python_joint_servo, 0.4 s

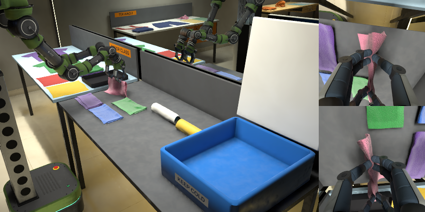R joints -14 29 77 -9 -69 -166, 681 -90 929, -5 -1 -100, -100 0 5, 0, tips 0 -8 144, 12 7 145, -12 7 146. L joints -18 31 74 -12 -69 -161, 682 45 929, -5 1 -100, 100 0 -5, 0, tips 0 8 145, 12 -8 146, -12 -9 147. Torso joints 668. Base. Camera -242 -1892 1644, 52 74 -42, 81 -59 -4
right.servo_j([-0.242, 0.503, 1.345, -0.163, -1.213, -2.891])
right.gripper.move(0.000)
right.move_thumb(0.000, -0.008, 0.144)
right.move_index(0.012, 0.007, 0.145)
right.move_middle(-0.012, 0.007, 0.146)
left.servo_j([-0.316, 0.541, 1.283, -0.207, -1.201, -2.816])
left.gripper.move(0.000)
left.move_thumb(0.000, 0.008, 0.145)
left.move_index(0.012, -0.008, 0.146)
left.move_middle(-0.012, -0.009, 0.147)
torso.move(0.668)
base.move(0.000, 0.000, 0.000)

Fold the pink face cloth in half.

right.servo_j([-0.239, 0.534, 1.364, -0.170, -1.205, -2.897])
right.move_thumb(0.000, 0.015, 0.131)
right.move_index(0.012, -0.010, 0.137)
right.move_middle(-0.012, -0.012, 0.137)
left.servo_j([-0.315, 0.567, 1.310, -0.225, -1.195, -2.824])
left.move_thumb(0.000, -0.019, 0.130)
left.move_index(0.012, 0.011, 0.136)
left.move_middle(-0.012, 0.012, 0.136)
